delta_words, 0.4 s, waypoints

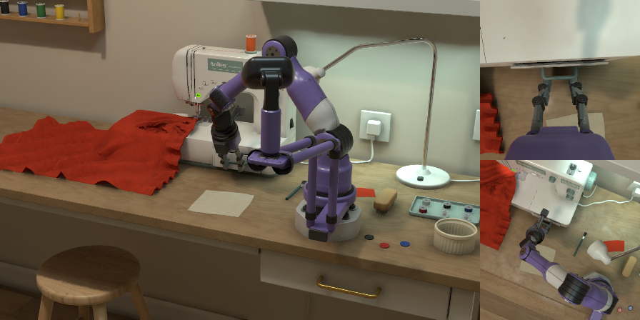R -17 735 1783, 16 90 40, 93 0 -38, 30. Camera 777, 0 37 93, 100 0 0

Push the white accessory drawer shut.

R right 3 away 6 tipaway 0
